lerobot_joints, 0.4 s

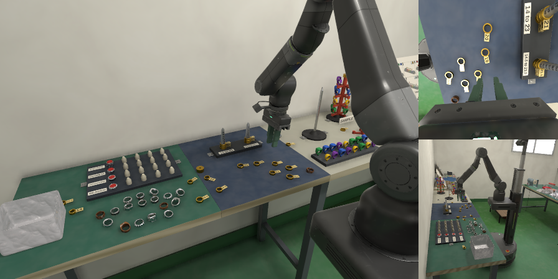R joints -11 44 92 7 43 89, 534 45 885, 0 9 -100, 99 11 1, 24. Torso joints 485. Base. Camera -235 500 1358, 86 -23 -47, -27 -96 -3
{"j1.pos": -11.0, "j2.pos": 44.1, "j3.pos": 92.4, "j4.pos": 7.2, "j5.pos": 42.8, "j6.pos": 89.4, "grip.pos": 22, "t1.pos": 485.0, "forward.pos": 0.0, "left.pos": 0.0, "turn_left.pos": 0.0}

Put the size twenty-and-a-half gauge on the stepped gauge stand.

{"j1.pos": -4.8, "j2.pos": 43.6, "j3.pos": 102.9, "j4.pos": 9.0, "j5.pos": 34.2, "j6.pos": 81.5, "grip.pos": 22, "t1.pos": 484.9, "forward.pos": 0.0, "left.pos": 0.2, "turn_left.pos": 0.0}
